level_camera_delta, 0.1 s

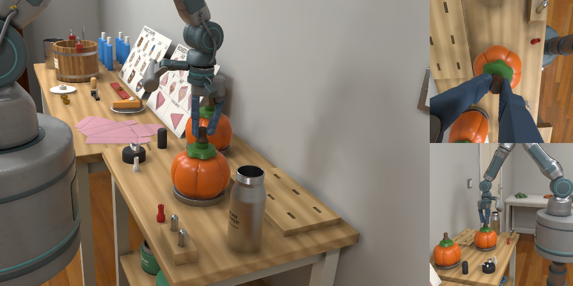R -21 436 1080, -1 100 0, -100 -1 -8, 20. Base. Camera 622, 2 40 92, 100 -5 0

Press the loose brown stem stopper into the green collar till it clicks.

R500505500500500500480 B500500500
